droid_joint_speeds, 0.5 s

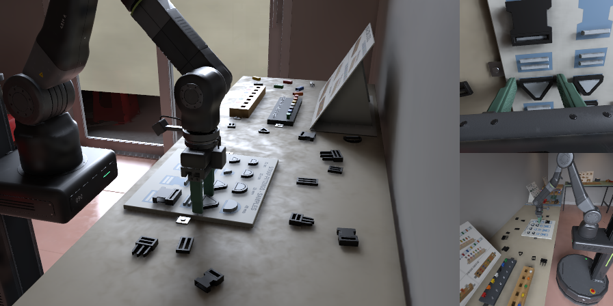R joints 7 39 97 0 44 -6, 498 -117 23, 0 0 -100, 1 100 0, 60. Torso joints 395. Base. Camera 737 -823 457, -23 88 -41, 97 25 0

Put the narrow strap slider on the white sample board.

[-0.07, -0.14, 0.00, 0.00, 0.15, 0.06, 0.61, 0.000, 0.000, 0.000, 0.000]
